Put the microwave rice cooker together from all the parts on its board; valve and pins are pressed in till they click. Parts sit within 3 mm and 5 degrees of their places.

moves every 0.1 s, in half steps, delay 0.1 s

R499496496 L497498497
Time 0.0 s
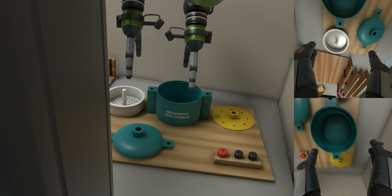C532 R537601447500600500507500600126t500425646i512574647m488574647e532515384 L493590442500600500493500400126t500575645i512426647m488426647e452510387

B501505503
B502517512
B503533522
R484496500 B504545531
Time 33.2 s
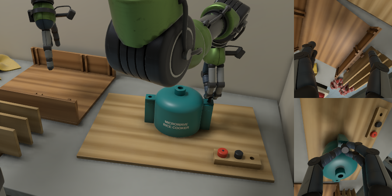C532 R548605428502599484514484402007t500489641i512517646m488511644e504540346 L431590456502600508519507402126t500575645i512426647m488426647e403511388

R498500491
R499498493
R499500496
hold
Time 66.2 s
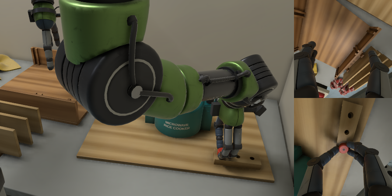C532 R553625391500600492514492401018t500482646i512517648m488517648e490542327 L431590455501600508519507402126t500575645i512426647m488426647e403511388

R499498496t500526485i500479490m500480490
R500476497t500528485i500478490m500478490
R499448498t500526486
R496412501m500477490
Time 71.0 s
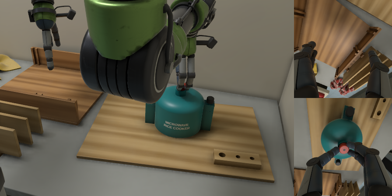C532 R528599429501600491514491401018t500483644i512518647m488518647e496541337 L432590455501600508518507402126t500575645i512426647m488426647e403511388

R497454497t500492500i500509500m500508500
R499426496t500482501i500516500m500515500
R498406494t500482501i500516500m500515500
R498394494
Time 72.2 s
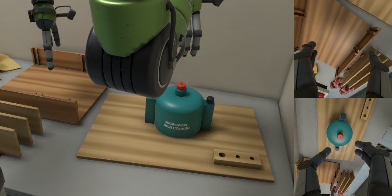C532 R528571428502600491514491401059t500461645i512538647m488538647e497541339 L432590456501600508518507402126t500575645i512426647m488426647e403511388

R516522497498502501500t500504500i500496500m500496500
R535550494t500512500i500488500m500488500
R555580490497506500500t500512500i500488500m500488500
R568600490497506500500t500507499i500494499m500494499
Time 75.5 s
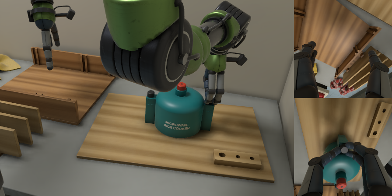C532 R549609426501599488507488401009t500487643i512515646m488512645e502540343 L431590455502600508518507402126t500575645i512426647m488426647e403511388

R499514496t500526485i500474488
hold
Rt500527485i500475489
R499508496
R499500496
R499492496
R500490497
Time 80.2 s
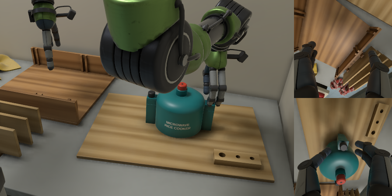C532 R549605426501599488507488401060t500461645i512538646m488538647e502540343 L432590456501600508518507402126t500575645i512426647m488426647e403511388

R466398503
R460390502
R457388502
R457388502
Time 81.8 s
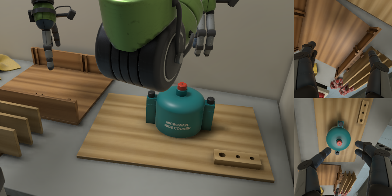C532 R536571427501599488507488401060t500461645i512538646m488538647e500540343 L432590456501600508518507402126t500575645i512426647m488426647e403511388

hold
hold
hold
hold
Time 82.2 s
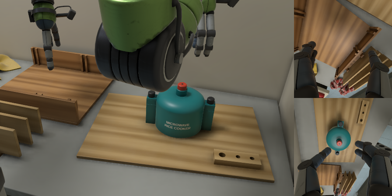C532 R536571427501599488507488401060t500461645i512538646m488538647e500540343 L432590456501600508518507402126t500575645i512426647m488426647e403511388

done
